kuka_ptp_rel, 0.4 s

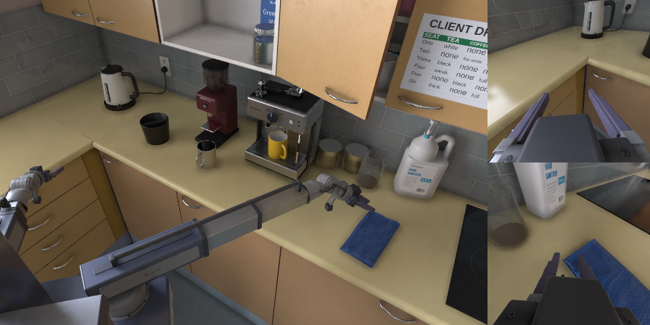R joints 73 166 168 -25 -42 30, 256 -1061 956, -5 -80 -60, -100 4 3, 35. L joints 0 4 15 0 -27 -1, 680 170 991, 89 0 -46, 0 -100 0, 80. Torso joints 610. Camera -498 -420 1906, 75 -15 -65, -20 -98 0

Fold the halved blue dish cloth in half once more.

R: PTP_REL {A1 -3.17, A2 17.3, A3 17.3, A4 -14.33, A5 -11.15, A6 20.25}
